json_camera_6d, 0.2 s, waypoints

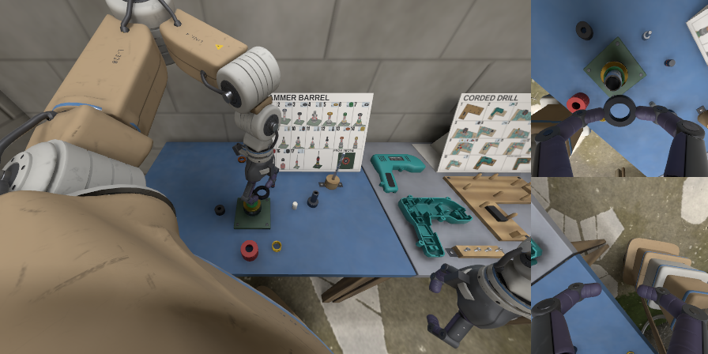R 336 259 360, 0 67 74, -58 60 -55, 46, tips 0 -32 130, 0 31 131. L -10 48 505, 2 67 75, 61 -59 52, 39, tips 0 28 130, 0 -27 130. Base. Head 43 48. Camera 541, 0 -67 -74
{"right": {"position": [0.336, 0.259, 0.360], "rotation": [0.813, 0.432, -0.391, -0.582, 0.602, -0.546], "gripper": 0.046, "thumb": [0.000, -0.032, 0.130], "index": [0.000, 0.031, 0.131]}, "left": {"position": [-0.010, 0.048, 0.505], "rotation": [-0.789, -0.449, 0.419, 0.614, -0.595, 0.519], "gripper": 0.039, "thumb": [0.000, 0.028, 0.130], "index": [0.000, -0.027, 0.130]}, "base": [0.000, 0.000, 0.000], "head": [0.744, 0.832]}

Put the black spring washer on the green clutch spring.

{"right": {"position": [0.335, 0.258, 0.360], "rotation": [0.813, 0.439, -0.382, -0.582, 0.602, -0.546], "gripper": 0.046, "thumb": [0.000, -0.031, 0.130], "index": [0.000, 0.031, 0.130]}, "left": {"position": [-0.041, 0.035, 0.515], "rotation": [-0.789, -0.456, 0.412, 0.614, -0.589, 0.526], "gripper": 0.024, "thumb": [0.000, 0.024, 0.128], "index": [0.000, -0.020, 0.128]}, "base": [0.000, 0.000, 0.000], "head": [0.742, 0.833]}
